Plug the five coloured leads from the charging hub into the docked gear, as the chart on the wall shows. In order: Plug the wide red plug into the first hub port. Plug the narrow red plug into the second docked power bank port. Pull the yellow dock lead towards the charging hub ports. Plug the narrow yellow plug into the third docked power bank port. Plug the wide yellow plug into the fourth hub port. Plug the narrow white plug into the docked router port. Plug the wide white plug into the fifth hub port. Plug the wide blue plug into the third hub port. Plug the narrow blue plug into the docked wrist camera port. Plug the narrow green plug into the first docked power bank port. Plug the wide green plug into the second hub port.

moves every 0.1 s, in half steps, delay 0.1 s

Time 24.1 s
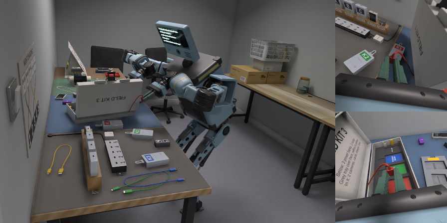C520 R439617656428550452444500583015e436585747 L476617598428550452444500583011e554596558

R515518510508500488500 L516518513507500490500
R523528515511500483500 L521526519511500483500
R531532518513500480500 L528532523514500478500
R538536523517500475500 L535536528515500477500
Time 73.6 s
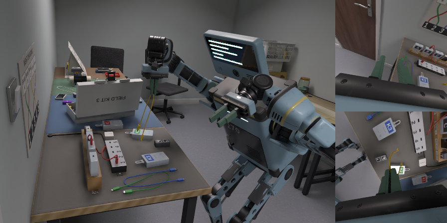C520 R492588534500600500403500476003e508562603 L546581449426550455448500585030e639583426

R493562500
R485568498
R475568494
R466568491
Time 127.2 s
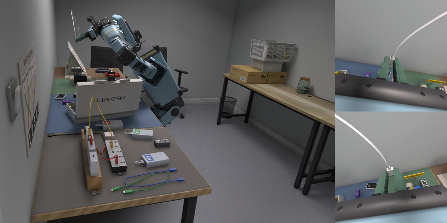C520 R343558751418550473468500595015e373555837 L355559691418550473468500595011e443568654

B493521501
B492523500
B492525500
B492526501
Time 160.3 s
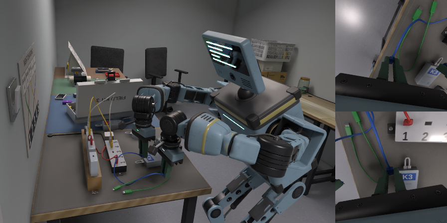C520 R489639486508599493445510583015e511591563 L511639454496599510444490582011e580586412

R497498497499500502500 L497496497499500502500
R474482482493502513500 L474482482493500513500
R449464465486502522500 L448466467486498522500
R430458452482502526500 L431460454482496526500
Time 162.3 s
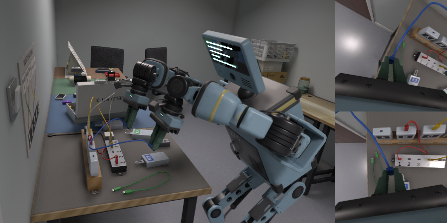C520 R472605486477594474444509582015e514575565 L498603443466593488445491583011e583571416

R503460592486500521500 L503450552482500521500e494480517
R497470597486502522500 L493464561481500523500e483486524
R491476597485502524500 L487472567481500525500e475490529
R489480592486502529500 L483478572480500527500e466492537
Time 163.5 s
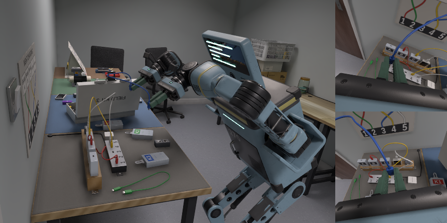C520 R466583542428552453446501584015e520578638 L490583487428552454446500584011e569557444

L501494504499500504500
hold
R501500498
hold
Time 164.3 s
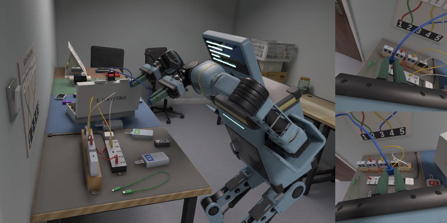C520 R466581544427550453446501584015e522579641 L490581488427550453447500585011e568555447

hold
B500497497
B501491490
B501484481
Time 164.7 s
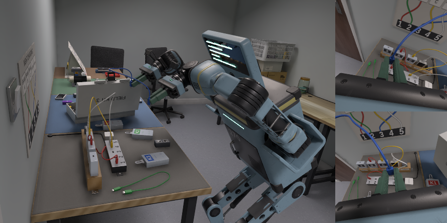C520 R466581546427550454447500585015e522579642 L489581490426550454447500585011e568556448

B502477474
B502471468
B502469465
B502469465
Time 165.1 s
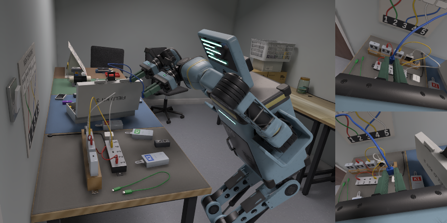C520 R463582570423550460454501589015e526579658 L481581512423550460455500589011e557556461

B502471467
B501475472
B501480478
B501487485
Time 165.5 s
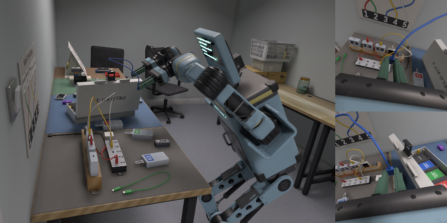C520 R461582597420550467463501593015e533579680 L474581537420550468463501593011e544555480

hold
hold
hold
hold
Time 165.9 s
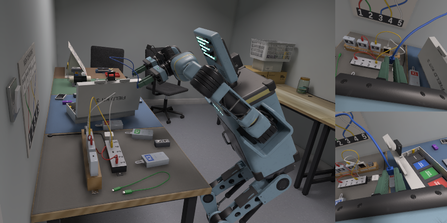C520 R462581601419550469465501594015e536579685 L473581541419550469465500594011e541555486

hold
hold
hold
hold
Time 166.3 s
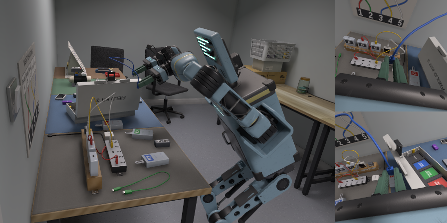C520 R461581601419550469465501594015e535579685 L473581542419550469465500594011e541556485

R498520486 L476526499
R498540471 L452552497502498502500
R500548458498500500500 L438568495504498503500
R507548452496500499500 L438570495504498503500
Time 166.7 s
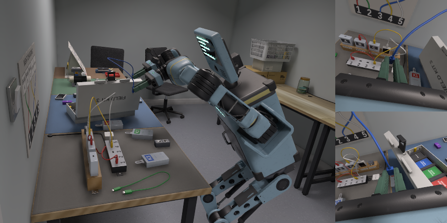C520 R461587597419550469465501594015e534580684 L466589541419549469464499593011e539559486

R507552452492498501500 L438572497
R500558458488498500500e480520485 L437572499
R484566468492498499500e480522485 L439574500500500500500
R475576474e476532483 L440574498
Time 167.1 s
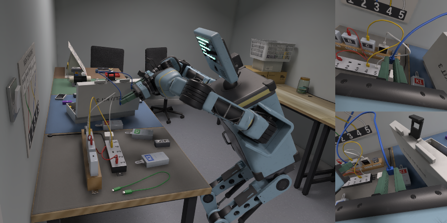C520 R462599587419548465464507593015e529583680 L453605540419549469463498593011e533569489

R467582479506500501500e473532478 L444568498
R462584485510500501500e473528474 L448562497500502500500
R459584488510500501500 L450554497
R459584490508502501500 L452546495498502498500
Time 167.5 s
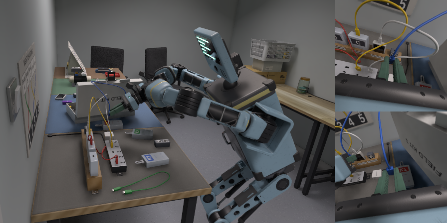C520 R454617583420550467464503593015e523590675 L441620540419550469463498593011e528579493

R465574487 L458534494
R478556487e486526484 L461522489
R489530492 L444512480500502500500
L427506474
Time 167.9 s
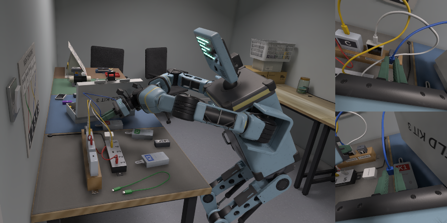C520 R447632580419550469464500593015e518597670 L431626537419550469464500593011e526587497

L429504474
L446500480
L471498490
hold
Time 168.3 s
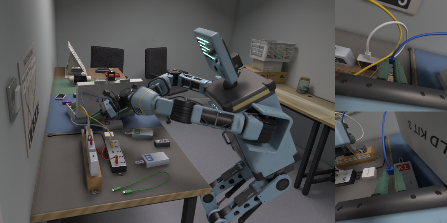C520 R447632580419550469465500593015e518598669 L417627532419550469464500593011e525593505

hold
hold
hold
hold
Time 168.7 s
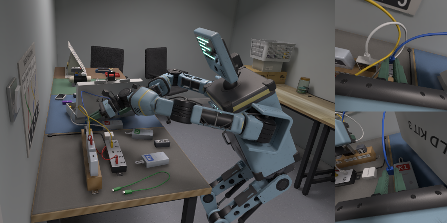C520 R447632580419550469464500593015e518598669 L417627532419550469464500593011e525594506

hold
hold
L500500502
L501504504
L501506508
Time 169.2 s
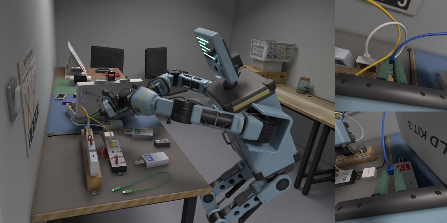C520 R447632580419550469465500593015e518598669 L417627532419550469464500593011e525594506

L501506510
L501506510
L501506510
L501506510
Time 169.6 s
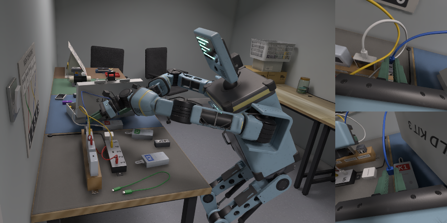C520 R447632580419550469465500593015e518598669 L417628534419550469464500593011e525595507

L501508508
L499510504
L500512500
L500512500
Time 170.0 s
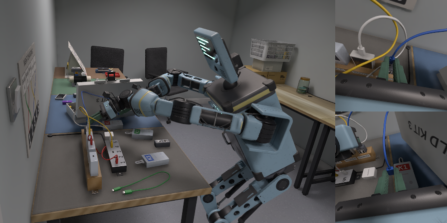C520 R447632580419550469465500593015e518598669 L417630536419550469464500593011e525596509

L500512500
L500512500
L500516500
L500520500
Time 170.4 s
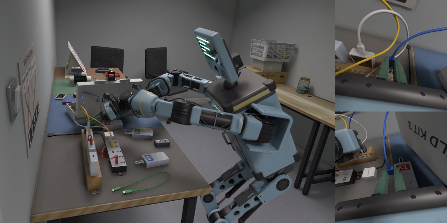C520 R447631580419550469465500593015e518598669 L417631536419549469464500593011e525597509

L500524500
R498502500 L500526500
L498530500
L498528500
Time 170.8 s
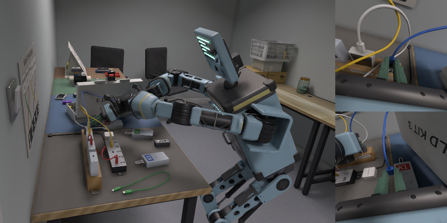C520 R447632580419550469465500593015e518598669 L417633536418548469464500593011e525597509

L500534500
L498538500501500494500
L496504499500500500500
hold
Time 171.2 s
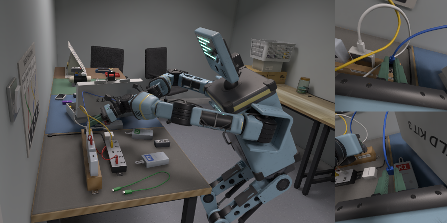C520 R448631580419550469465500593015e518598669 L417633536417546468464500593011e525598509

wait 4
L498502500
hold
hold
hold
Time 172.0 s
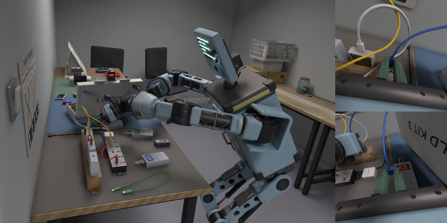C520 R447632580419550469465500593015e518598669 L417633536418547469464500593011e525597509

hold
L500500500
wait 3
L498500500500500500519
hold
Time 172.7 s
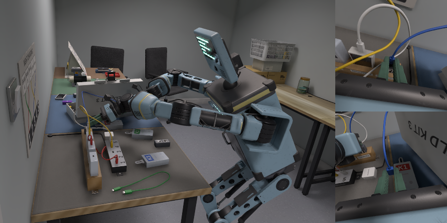C520 R447632580419550469465500593015e518598669 L417633536418547469464500593011e525597508

hold
hold
L512496504
L542478516
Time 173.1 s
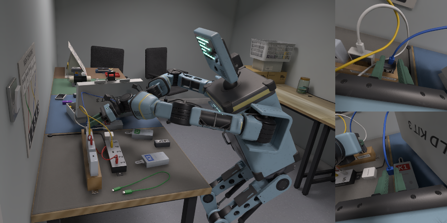C520 R447632580419550469465500593015e518598669 L417633536418547469464500593030e525597509

L569460524
L584450524
L587444516
L588440506
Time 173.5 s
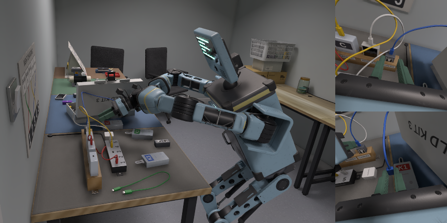C520 R447632580419550469464500593015e518598669 L432624541417547469465500594030e526589500

R501500496 L586440494e521440452
R506500485 L577442480500500498500
R515502464 L567448471500502498500
R527506433500502502500 L557452466501502496500
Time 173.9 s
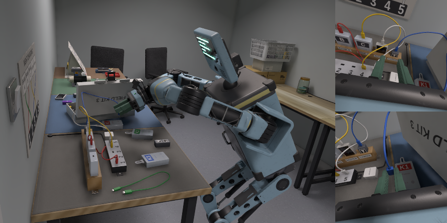C520 R448632578419550469465501594015e518598668 L450611539417547469465499594030e530576489

R537508410499502504500e465506431 L549456464501502496500
R542512403497502504500e465506418 L545460464500502498500
R543512405497502504500e469512417 L544460462500502498500
R545516405e474514412 L542460461500502498500
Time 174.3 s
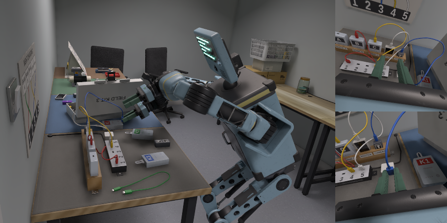C520 R456634559418548470466501594015e511599654 L461602531417549471467500594030e535569477

R544516403499500504500e479512406 L538458459500502498500
R544516403497500504500e484514399 L538460457
R546516403497502504500e490514398 L541460455
R544512403500500502500e498512399 L545454450500500498500e531498448
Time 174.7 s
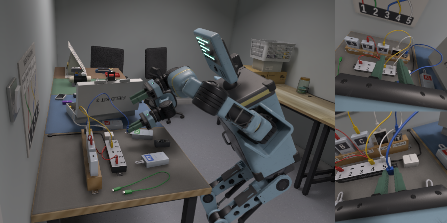C520 R466637538416546470466501594015e506602634 L470593522418550473468500595030e542565467

R539510406e505510404 L550450442500498498500e534500444
R528506417503498496500e509506418 L556454433500496498500
R515500433503498496500e509500435 L558456427498494500500
R498496453503496494500 L558464419500494500500
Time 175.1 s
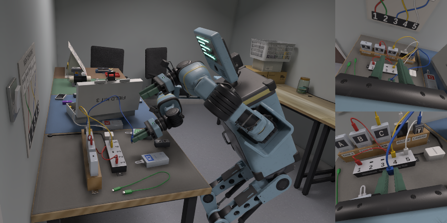C520 R473639519417547470466500594015e507604613 L482582509419550471467500594030e551564454

R486496470 L552476412500496500500e554528431
R476494481501498496500 L545484407e556538429
R468502483 L534496418e555534441
R440504478 L518500454
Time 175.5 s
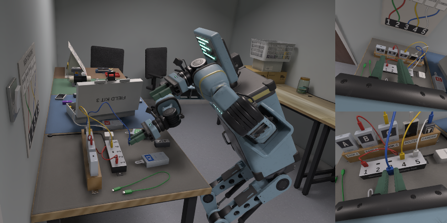C520 R470638513419550469464500593015e508603606 L493578490419550470465500594030e564569439

R421504471
R427504476
R448502483
R473498490
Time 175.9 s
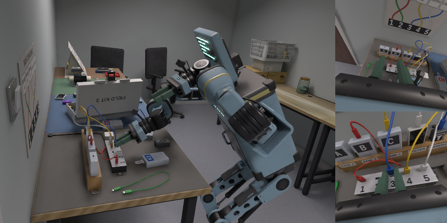C520 R455639507419550469465500594015e510605600 L494578486419550470465500594030e569571435

hold
hold
hold
R502502500
R504506499
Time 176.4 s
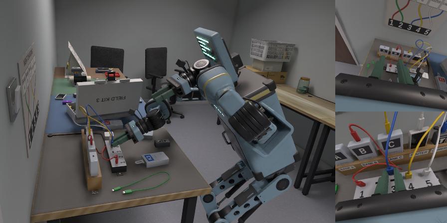C520 R453639506419550469464500593015e511605599 L494578486419550470465500594030e569571435

R504510499502500500500
R506510499
R506510499
R506510499
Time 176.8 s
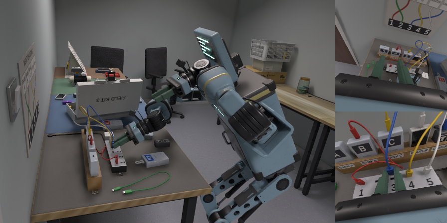C520 R454641506419550469464500593015e511606598 L494578486419550470465500594030e569571435

R504510499
R502510500
R500512500
R500512500
